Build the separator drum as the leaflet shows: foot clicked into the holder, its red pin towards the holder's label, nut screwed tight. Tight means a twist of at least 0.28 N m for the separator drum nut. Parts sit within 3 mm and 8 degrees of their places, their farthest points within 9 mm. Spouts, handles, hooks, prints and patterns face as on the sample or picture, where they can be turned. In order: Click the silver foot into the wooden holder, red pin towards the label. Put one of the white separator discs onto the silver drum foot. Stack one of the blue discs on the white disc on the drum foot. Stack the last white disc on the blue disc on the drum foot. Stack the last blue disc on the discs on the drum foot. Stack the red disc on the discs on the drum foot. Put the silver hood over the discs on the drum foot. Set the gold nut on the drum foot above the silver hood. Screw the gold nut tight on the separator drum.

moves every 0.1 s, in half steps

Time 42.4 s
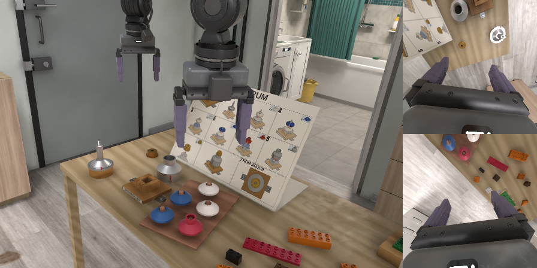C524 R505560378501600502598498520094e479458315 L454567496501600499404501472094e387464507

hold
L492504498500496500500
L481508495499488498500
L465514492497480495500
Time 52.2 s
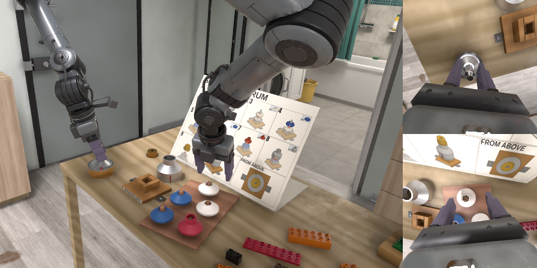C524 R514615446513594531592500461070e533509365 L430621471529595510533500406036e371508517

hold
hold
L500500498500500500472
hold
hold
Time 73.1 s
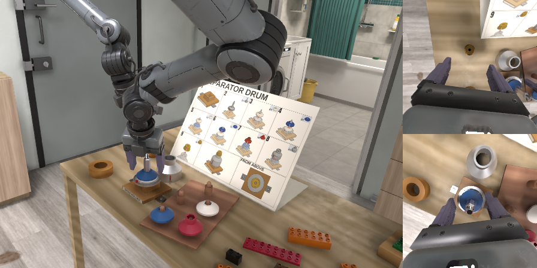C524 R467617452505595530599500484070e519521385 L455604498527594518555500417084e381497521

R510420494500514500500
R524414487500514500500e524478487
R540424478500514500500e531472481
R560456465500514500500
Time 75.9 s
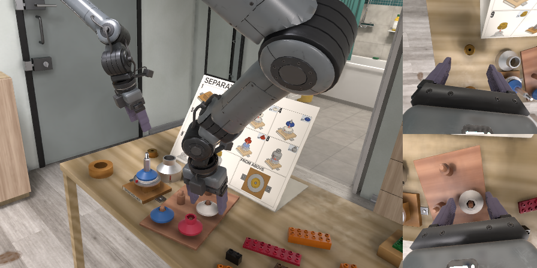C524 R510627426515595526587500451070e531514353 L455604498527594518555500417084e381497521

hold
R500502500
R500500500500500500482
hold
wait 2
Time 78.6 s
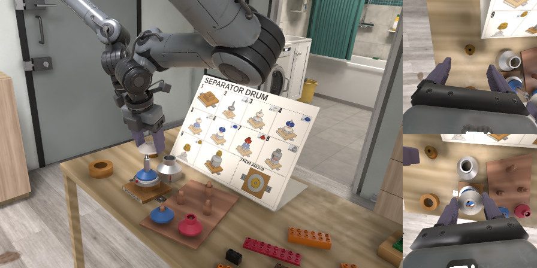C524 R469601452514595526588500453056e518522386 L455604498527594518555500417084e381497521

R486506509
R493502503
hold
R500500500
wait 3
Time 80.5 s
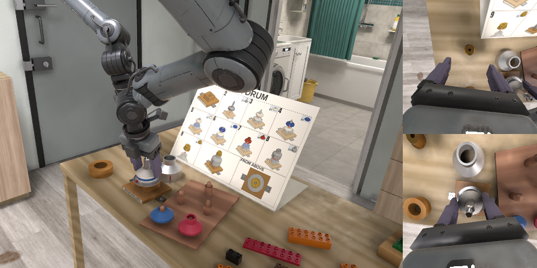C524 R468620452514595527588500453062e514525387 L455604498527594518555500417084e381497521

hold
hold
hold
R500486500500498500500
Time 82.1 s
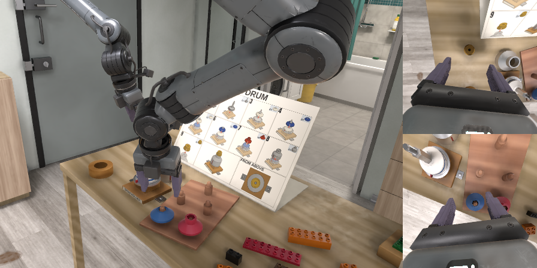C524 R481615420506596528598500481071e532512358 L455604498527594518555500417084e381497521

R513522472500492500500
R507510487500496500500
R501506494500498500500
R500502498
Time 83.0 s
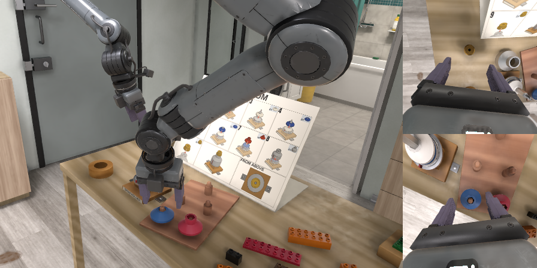C524 R482621417505596529599500484071e532512355 L455604498527594518555500417084e381497521

R500544500e490516516
R500534500
R500518500
R500506500
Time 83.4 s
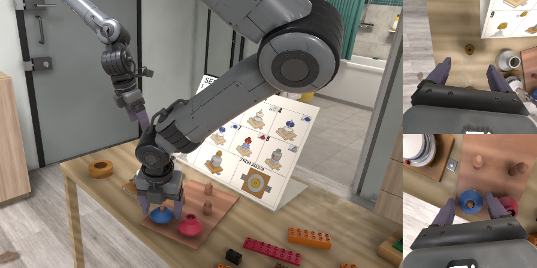C524 R482628417505596529599500484071e530515358 L455604498527594518555500417084e381497521

R500502500
hold
R500500500500500500481
hold
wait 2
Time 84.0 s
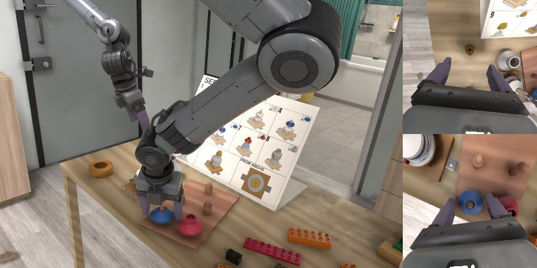C524 R482628417505596529599500484069e530515358 L455604498527594518555500417084e381497521

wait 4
R500500500500500500493
hold
hold
R500484500500494500500
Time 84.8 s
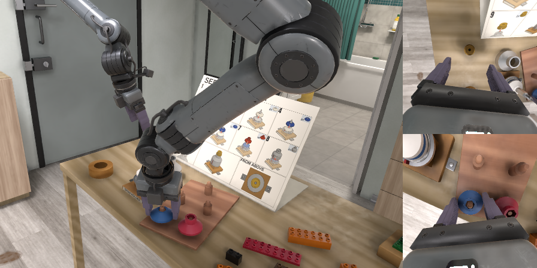C524 R481628417505596529599500485057e530515358 L455604498527594518555500417084e381497521

R497466503500488500500
R494442515500482500500
R487422530500478500500
R480416549500476500500
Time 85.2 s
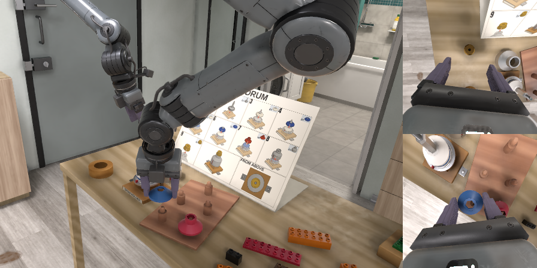C524 R480616421501595530600500497057e534509358 L455604498527594518555500417084e381497521

R470424565500476500500
R463438580498476500500e498484586
R461452587498476500500e488488598
R462472592500476500500e478494595
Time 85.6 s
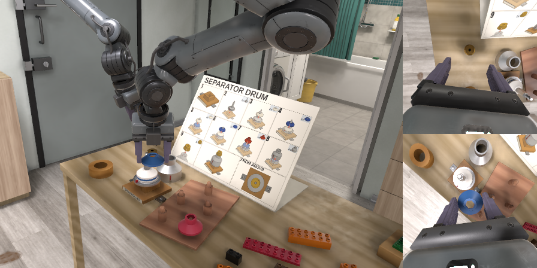C524 R472601440495596529598500518057e533506375 L455604498527594518555500417084e381497521

R464490586500478500500
R471500563500482500500
R483504537500488500500
R494504517500494500500
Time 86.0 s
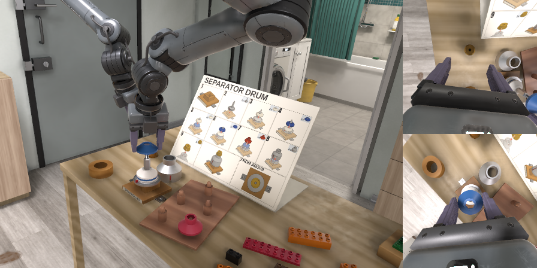C524 R466601452492596528596500529057e528506389 L455604498527594518555500417084e381497521

R496502507500496500500
hold
hold
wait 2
R500514498
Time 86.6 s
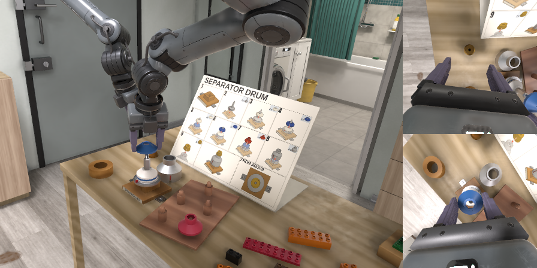C524 R466601452491596528595500530057e528506390 L455604498527594518555500417084e381497521

R502528499
R500540498
R500544500
R500538500
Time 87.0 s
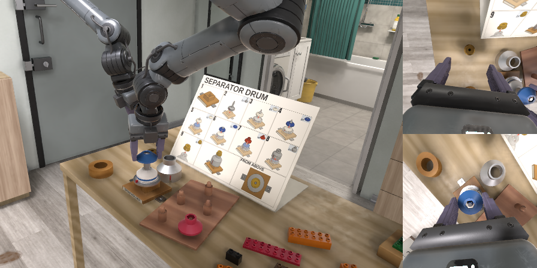C524 R466608452491596528595500530057e526510389 L455604498527594518555500417084e381497521

R500530500
R500530498
R500534500
R500528500
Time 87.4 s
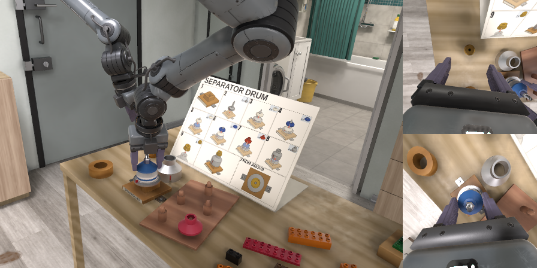C524 R466616452492596528595500530057e523513389 L455604498527594518555500417084e381497521

R500516500500500500513
hold
R500502500
hold
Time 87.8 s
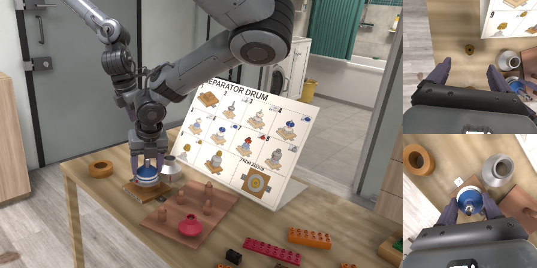C524 R466619452492596528595500531057e523514389 L455604498527594518555500417084e381497521

hold
hold
hold
hold
R500486500502508500500
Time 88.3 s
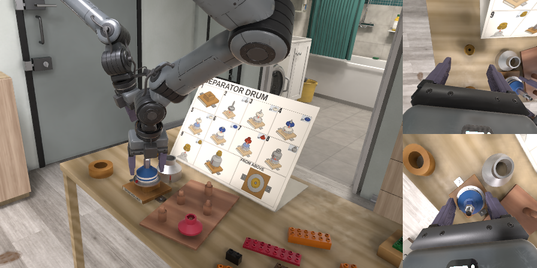C524 R466619452492596528595500530070e523514389 L455604498527594518555500417084e381497521

R505472495502518500500
R520460478500526500500
R535454457500534500500
R550462434500538500500
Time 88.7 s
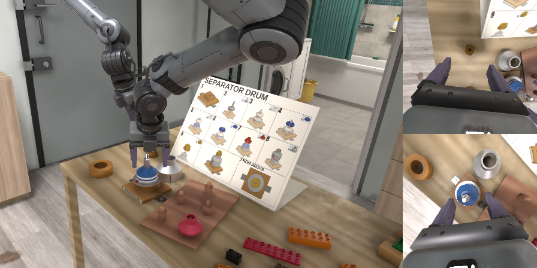C524 R469612449496595529599500516070e527512382 L455604498527594518555500417084e381497521

R558474419500538500500
R561488416500536500500
R563500414500536500500
R563514414500538502500
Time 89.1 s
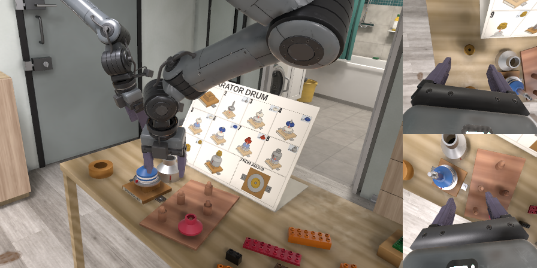C524 R484607429505595529599500483070e534508362 L455604498527594518555500417084e381497521

R561524416500538502500e510482414
R557532421500536500500e503486427
R551536432500536500500e498492438
R536530451500528500500
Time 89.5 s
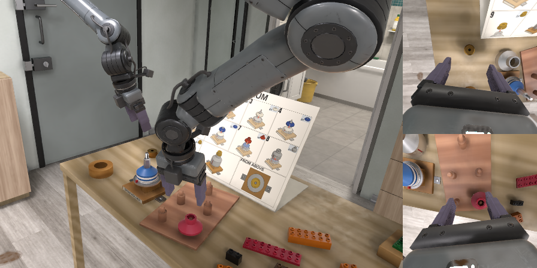C524 R496614412512596527590501456070e535505345 L455604498527594518555500417084e381497521

R521520472500518500500
R511512488500510500500
hold
R500500498500502500500
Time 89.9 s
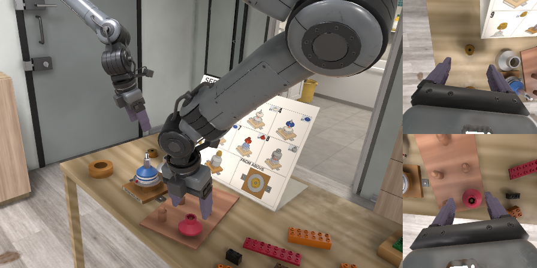C524 R499617408515596525586501448070e535505342 L455604498527594518555500417084e381497521

R500500500
hold
hold
R502514500
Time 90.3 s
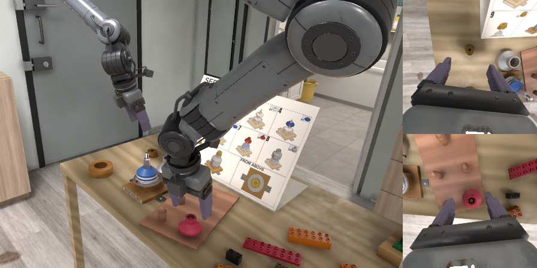C524 R499617408515596525585501448070e535505342 L455604498527594518555500417084e381497521

R502530499499500498500
R500544498
R500550500500500500500
R500538500
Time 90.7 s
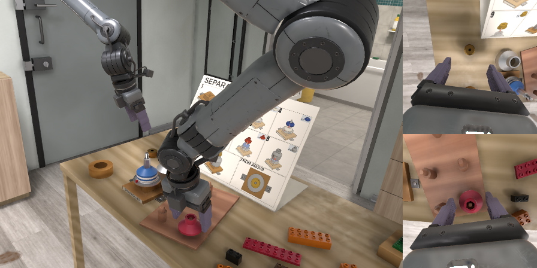C524 R500627408515596525585500448070e533510345 L455604498527594518555500417084e381497521

R500520498
hold
R500502500
R500500502500500500481
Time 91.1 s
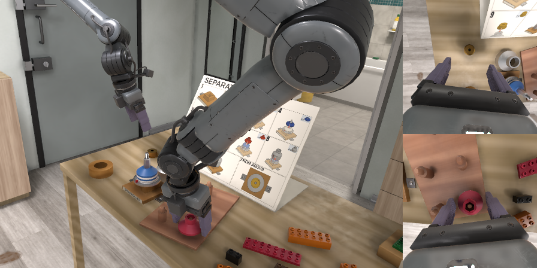C524 R500628407515596525585500448070e532511345 L455604498527594518555500417084e381497521

hold
hold
hold
hold
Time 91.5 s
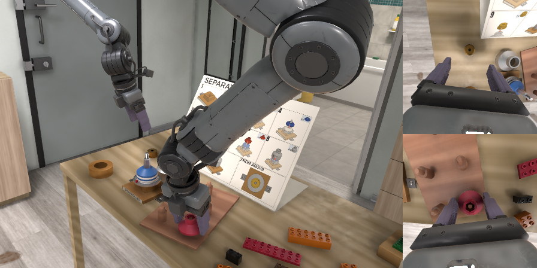C524 R500628408515596525585500448056e532511346 L455604498527594518555500417084e381497521

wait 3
R500500500500500500494
hold
hold
R500484500500494500500
R497466503500490500500
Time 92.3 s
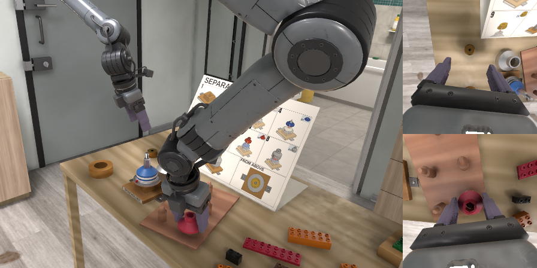C524 R499626408515596525587500450056e532510345 L455604498527594518555500417084e381497521

R485448519500484500500
R470438540500480500500
R457438562500480500500
R445444576500478500500e502504570
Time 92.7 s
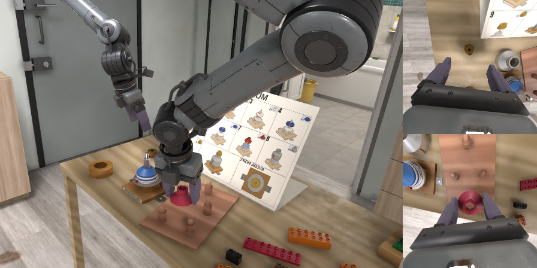C524 R492613418511596527593500463056e535507348 L455604498527594518555500417084e381497521

R440452582500478500500e496510587
R439456584500478500500
R437462584498478500500
R437468586498478500500
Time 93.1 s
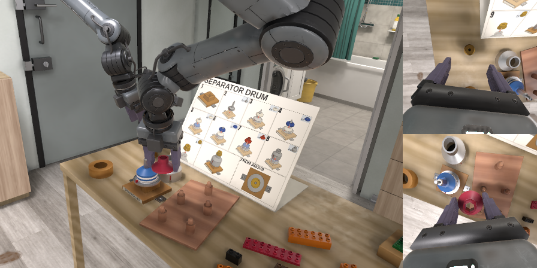C524 R478603436506596529598500480056e532510368 L455604498527594518555500417084e381497521

R437474586500478500500
R443482579500480500500
R459494554500484500500
R476504531500488500500
